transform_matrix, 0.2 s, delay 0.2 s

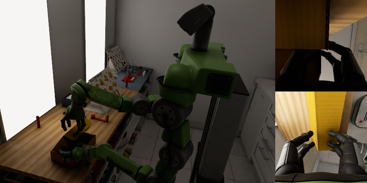R 590 46 196, 24 0 -97, -97 1 -24, 39, tips 19 -28 147, 18 27 146, -18 26 146, -18 -28 147. L 608 108 84, 94 -2 -34, 2 100 0, 3, tips 18 13 145, 18 -6 146, -18 -9 145, -18 3 145. Base. Camera 41 841 848, 23 -89 -40, -95 -29 8
right matrix: -0.014 -0.971 0.239 0.590 -1.000 0.014 -0.001 0.046 -0.002 -0.239 -0.971 0.196; gripper: 0.039; thumb: 0.019 -0.028 0.147; index: 0.018 0.027 0.146; middle: -0.018 0.026 0.146; ring: -0.018 -0.028 0.147
left matrix: -0.343 0.018 0.939 0.608 0.006 1.000 -0.017 0.108 -0.939 0.000 -0.343 0.084; gripper: 0.003; thumb: 0.018 0.013 0.145; index: 0.018 -0.006 0.146; middle: -0.018 -0.009 0.145; ring: -0.018 0.003 0.145
base: 0.000 0.000 0.000

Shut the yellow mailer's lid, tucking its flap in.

right matrix: -0.012 -0.990 0.138 0.607 -1.000 0.012 -0.002 0.045 0.001 -0.138 -0.990 0.169; gripper: 0.042; thumb: 0.018 -0.029 0.146; index: 0.018 0.031 0.147; middle: -0.018 0.030 0.147; ring: -0.018 -0.028 0.146
left matrix: -0.343 0.017 0.939 0.608 0.005 1.000 -0.016 0.108 -0.939 -0.001 -0.343 0.085; gripper: 0.000; thumb: 0.018 -0.014 0.130; index: 0.018 0.031 0.120; middle: -0.018 0.029 0.120; ring: -0.018 -0.034 0.116
